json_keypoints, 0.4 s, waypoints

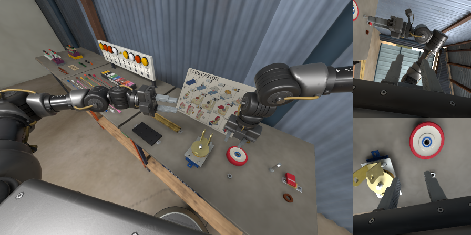R 458 -155 157, 0 0 -100, -39 -92 -1, 45. L 441 103 324, 0 -100 0, 0 0 100, 34. Base. Camera 129 18 596, 68 16 -72, 23 -97 0
{"right": {"points": [457.0, -155.8, 276.7, 470.4, -125.2, 156.9, 444.7, -185.4, 156.6]}, "left": {"points": [441.3, 223.0, 323.7, 441.4, 103.0, 350.4, 441.6, 103.1, 296.9]}, "base": [0.0, 0.0, 0.000]}

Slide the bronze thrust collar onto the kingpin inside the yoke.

{"right": {"points": [397.6, -281.9, 226.2, 409.9, -251.4, 106.3, 386.0, -312.3, 106.2]}, "left": {"points": [441.0, 223.9, 323.7, 441.0, 103.9, 350.4, 441.3, 103.9, 296.9]}, "base": [0.0, 0.0, 0.001]}
